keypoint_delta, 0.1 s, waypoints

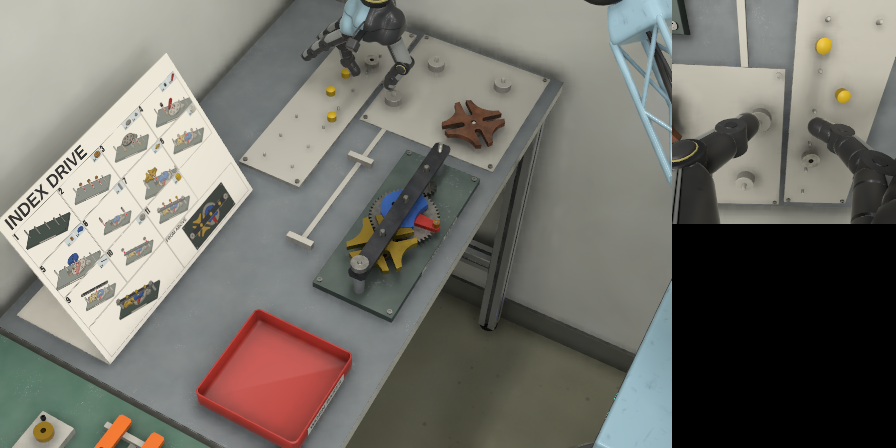R 70 1299 1425, -1 100 0, -87 -1 49, 50, tips 0 -38 176, 30 124 157, 0 35 178, -30 124 157. Base. Camera 1371, 0 78 63, 100 0 0

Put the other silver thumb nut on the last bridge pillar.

R500520579502500497498500507t500500500i500500500m500500500r500500501 B500500500
